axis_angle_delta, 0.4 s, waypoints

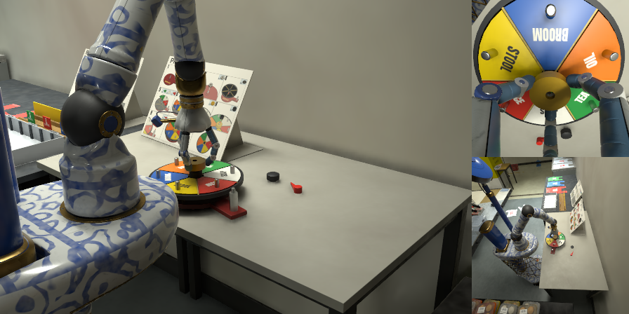R 426 143 92, 0 1 -100, 94 35 0, 48, tips 0 -31 146, 29 16 146, -28 16 146. Base. Camera -428 -812 576, 68 64 -35, 68 -73 -2

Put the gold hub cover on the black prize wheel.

position: 0.0 0.0 -1.1; gripper: 3.4; thumb: 0.0 1.1 -0.3; index: -1.2 -0.8 -0.4; middle: 1.2 -0.8 -0.4
